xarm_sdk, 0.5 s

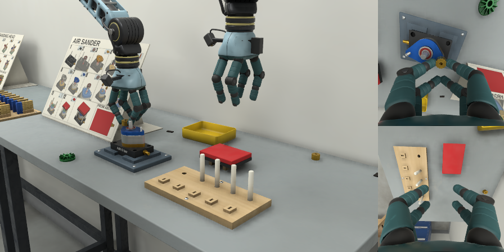R 424 -262 1069, 0 0 -100, 100 5 0, 44, tips 18 -30 131, 19 30 131, -19 31 131, -19 -31 131. L 359 38 972, 0 0 -100, -24 97 0, 14, tips 18 15 130, 19 -16 130, -19 -6 127, -19 6 127. Base. Camera -238 -785 1258, 67 68 -29, 71 -70 -1
right.set_servo_cartesian([423.7, -261.9, 1068.9, -179.9, -0.1, 92.6])
right.set_gripper_position(338)
right.move_thumb(18.3, -30.3, 130.7)
right.move_index(18.6, 30.3, 130.7)
right.move_middle(-18.6, 30.9, 130.9)
right.move_ring(-18.6, -30.8, 130.7)
left.set_servo_cartesian([359.3, 37.8, 972.0, -180.0, 0.0, -166.1])
left.set_gripper_position(110)
left.move_thumb(18.5, 15.2, 129.8)
left.move_index(18.6, -15.5, 130.5)
left.move_middle(-18.6, -6.3, 127.3)
left.move_ring(-18.6, 5.7, 127.4)
base.move(0.0, 0.0, 0.0)

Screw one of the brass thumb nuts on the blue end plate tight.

right.set_servo_cartesian([423.7, -262.0, 1068.8, -179.9, 0.0, 92.6])
right.move_thumb(18.9, -30.9, 130.9)
right.move_index(18.6, 31.0, 130.8)
right.move_middle(-18.6, 31.2, 131.0)
right.move_ring(-18.6, -31.1, 130.8)
left.set_servo_cartesian([351.2, 49.2, 972.4, -180.1, 0.2, -122.1])
left.set_gripper_position(162)
left.move_thumb(18.5, 18.4, 129.9)
left.move_index(18.6, -18.9, 130.5)
left.move_middle(-18.6, -9.8, 127.4)
left.move_ring(-18.6, 9.2, 127.5)
